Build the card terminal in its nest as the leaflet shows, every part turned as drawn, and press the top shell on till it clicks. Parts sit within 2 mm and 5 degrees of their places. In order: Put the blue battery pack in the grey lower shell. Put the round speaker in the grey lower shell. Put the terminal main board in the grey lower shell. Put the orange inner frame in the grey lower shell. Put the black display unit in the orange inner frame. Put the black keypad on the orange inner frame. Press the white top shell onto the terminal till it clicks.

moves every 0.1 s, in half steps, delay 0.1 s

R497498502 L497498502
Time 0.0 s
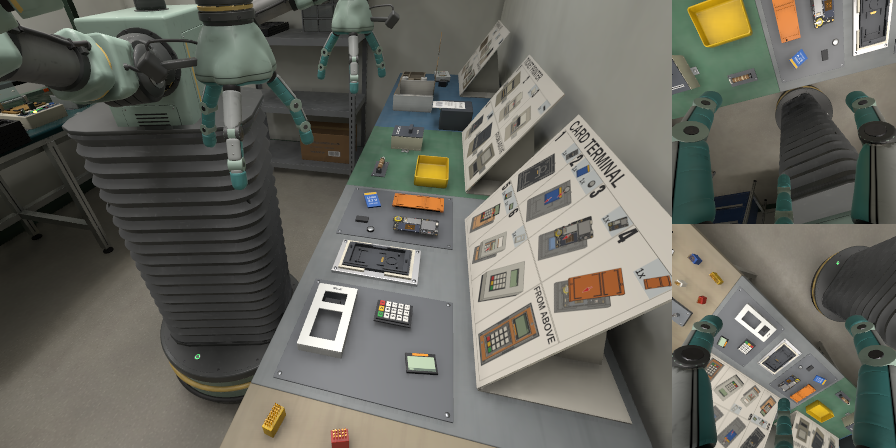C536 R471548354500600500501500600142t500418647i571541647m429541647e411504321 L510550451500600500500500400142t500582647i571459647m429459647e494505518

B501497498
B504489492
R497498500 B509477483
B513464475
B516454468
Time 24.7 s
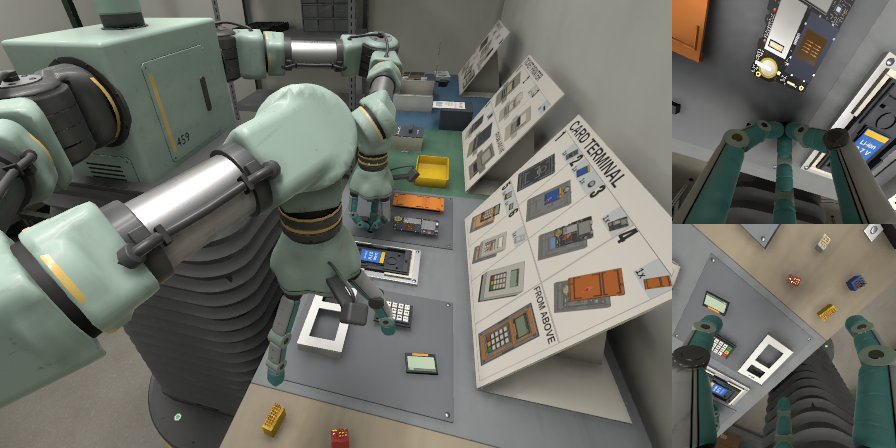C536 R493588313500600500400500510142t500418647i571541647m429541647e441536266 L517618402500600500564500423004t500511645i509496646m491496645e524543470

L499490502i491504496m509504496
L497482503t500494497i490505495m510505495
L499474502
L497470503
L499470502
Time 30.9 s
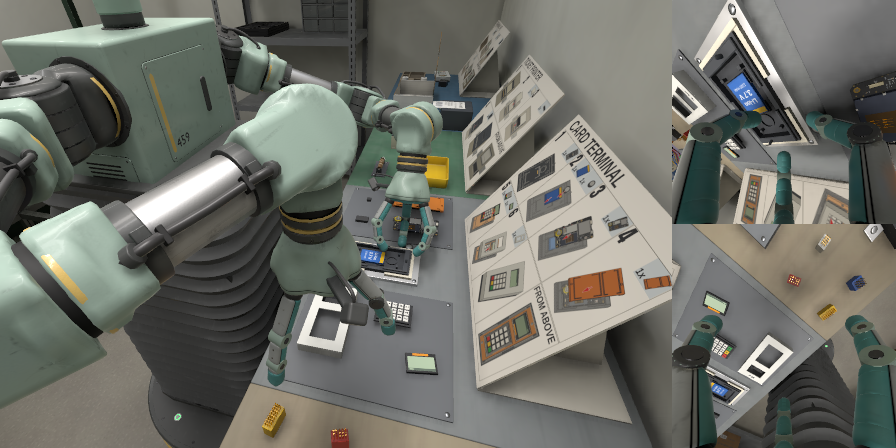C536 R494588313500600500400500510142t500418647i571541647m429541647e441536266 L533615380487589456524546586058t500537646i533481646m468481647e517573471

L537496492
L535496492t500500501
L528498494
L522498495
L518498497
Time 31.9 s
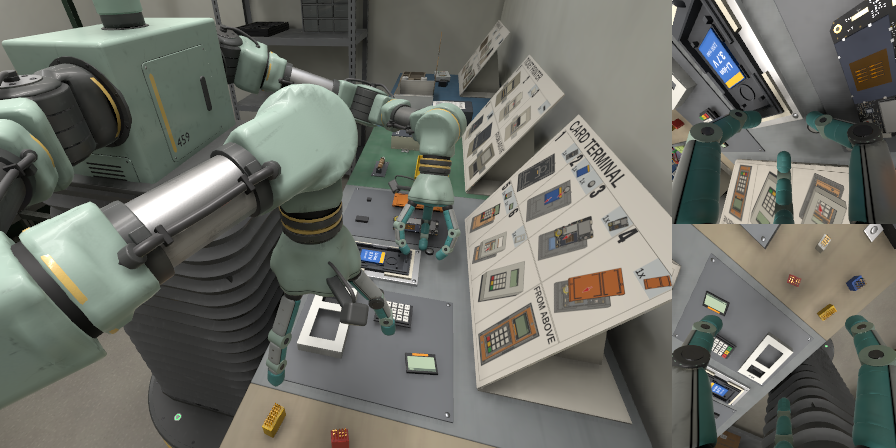C536 R493588313500600500400500510142t500418647i571541647m429541647e441536266 L542615377487589456524546586058t500537647i533481646m468481647e519570466

hold
L499490502t500491500i493504500m508505500
L496482502501500498500t500488500i490506500m511506500
L496474502504508495500t500488500i490506500m511506500
L497470503507518488500t500498499i498501499m502501499
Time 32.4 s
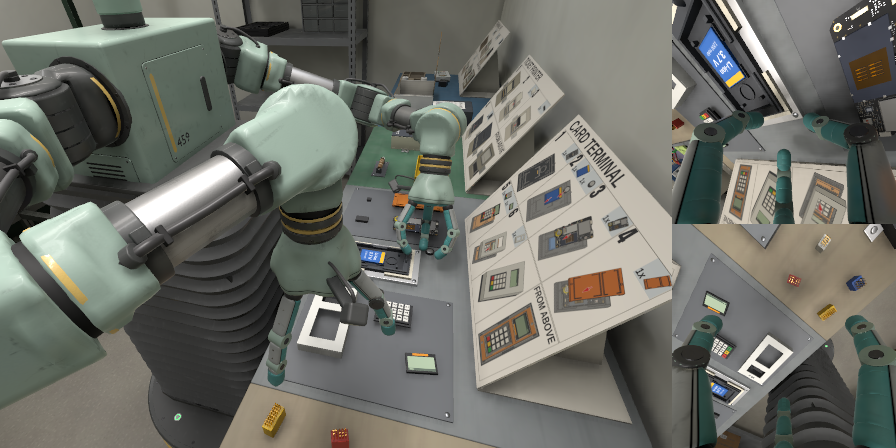C536 R494588313500600500400500510142t500418647i571541647m429541647e441536266 L542614377488589456524545586042t500528647i526485647m475485647e519569466

L501472506512532482500t500495498i494503498m507504497
L503474505517546475500t500496500i497501500m503502500
L505480507523556472500t500497501
L508482506525562472500t500499501i498501501
L510486510527564473500t500499499i498501499m503502499
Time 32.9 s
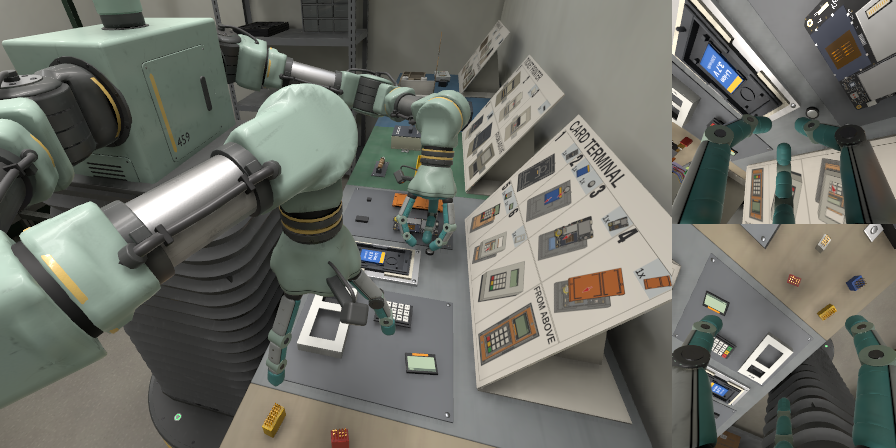C536 R493588313500600500400500510142t500418647i571541647m429541647e441536266 L542610378490594467549533581030t500523647i521488646m481489647e523560462

L510488510528564474500t500494498i493504498m507504497
L511492512529566477500t500499500i499501500m499500500
L511492512529566480500t500501501m498499501
L511494512527562483500
L511494512526554487500
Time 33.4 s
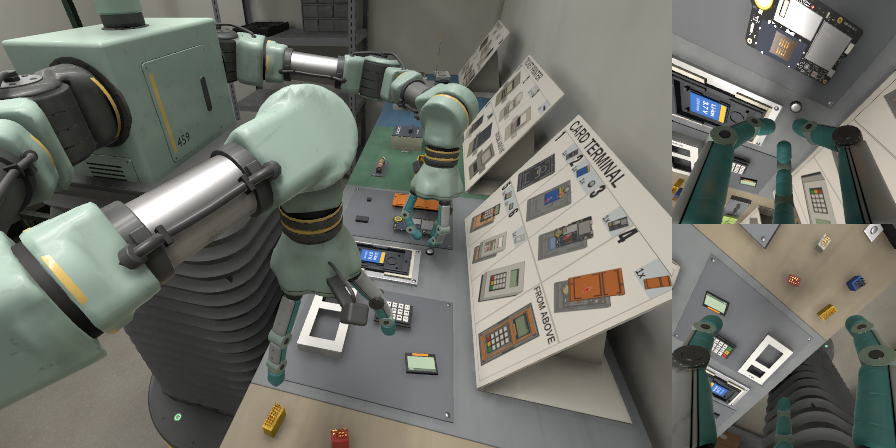C536 R493588313500600500400500510142t500418647i571541647m429541647e441536266 L545609380496599487582511557026t500521646i518490646m482490646e525548454

L510496510520542491500
L508496509515530494500
L505496507508520496500
L502496507505512497500
hold
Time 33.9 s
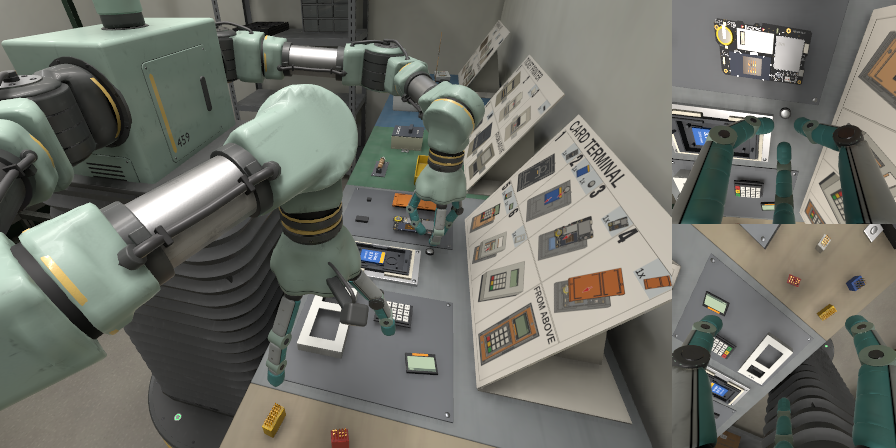C536 R493588313500600500400500510142t500418647i571541647m429541647e441536266 L547609382499600499593501536027t500522647i519489646m481489647e526544449

hold
L499498502500502500500
hold
hold
hold
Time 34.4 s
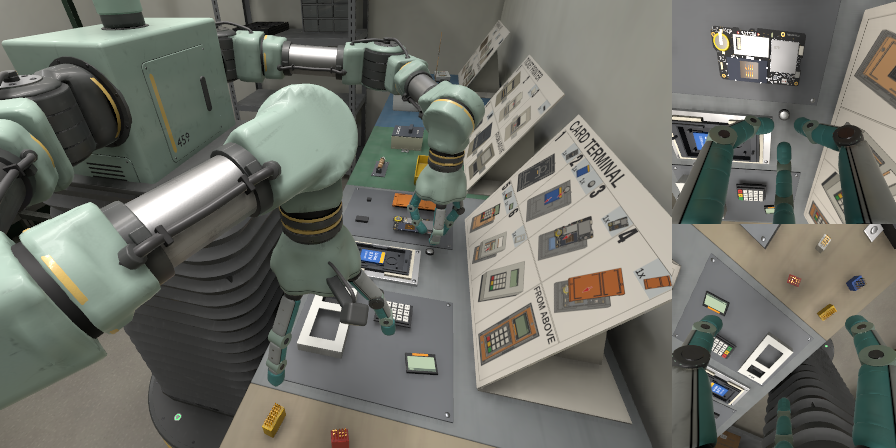C536 R493588313500600500400500510142t500418647i571541647m429541647e441536266 L547609382500600500594500534027t500522647i519489646m481489647e525543449

L497504503500502500500
L497510503500508500500
L497524503500518500500
L497534503500526500500
L497540503500528500500
